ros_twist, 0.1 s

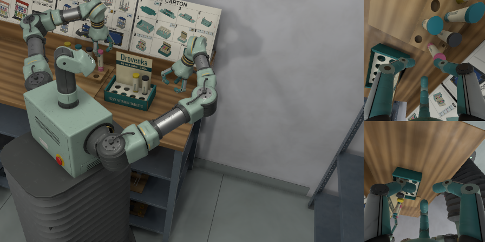R 535 -7 190, -17 30 -94, -96 -26 9, 37, tips 0 -27 132, 23 13 133, -23 13 133. L 465 412 184, 14 8 -99, 0 100 8, 45, tips 0 31 146, 26 -15 146, -26 -15 146. Base. Camera -488 -899 1232, 58 46 -68, 69 -72 11

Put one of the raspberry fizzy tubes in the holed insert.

right_twist: {linear: {x: 0.000, y: 0.000, z: 0.000}, angular: {x: 0.00, y: 0.00, z: 0.00}}
right_gripper: {position: 0.038}
right_thumb: {thumb_x: 0.000, thumb_y: 0.000, thumb_z: 0.000}
right_index: {index_x: 0.000, index_y: 0.000, index_z: 0.000}
right_middle: {middle_x: 0.000, middle_y: 0.000, middle_z: 0.000}
left_twist: {linear: {x: 0.049, y: 0.091, z: -0.021}, angular: {x: -0.02, y: -0.03, z: -0.02}}
left_gripper: {position: 0.044}
left_thumb: {thumb_x: 0.000, thumb_y: 0.000, thumb_z: 0.000}
left_index: {index_x: 0.000, index_y: 0.000, index_z: 0.000}
left_middle: {middle_x: 0.000, middle_y: 0.000, middle_z: 0.000}
cmd_vel: {linear: {x: 0.000, y: 0.000}, angular: {z: 0.00}}
